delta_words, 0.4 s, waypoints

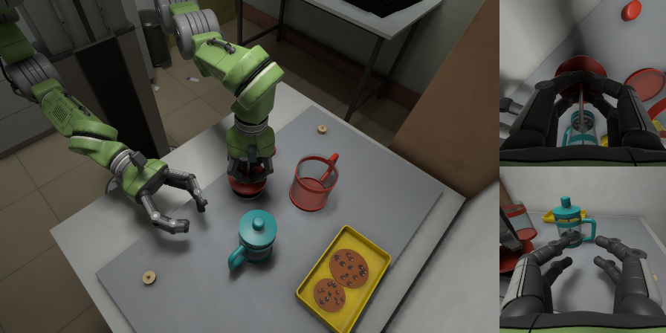R -96 514 255, 82 24 -52, -54 0 -84, 36, tips 18 -26 147, 18 26 147, -18 26 147, -18 -26 147. L 17 528 364, 1 100 -1, 100 -1 7, 0, tips 19 6 142, 18 -3 143, -18 -4 142, -18 5 142. Base. Camera 600, 3 81 59, 100 -4 0

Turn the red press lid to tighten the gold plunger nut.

R right 0 close 1t500500500i500500500m500500500r500501500 L left 1 down 8 away 2 tipaway 1 cw 55t500476485i500537471m500535474r500464473 B500500500
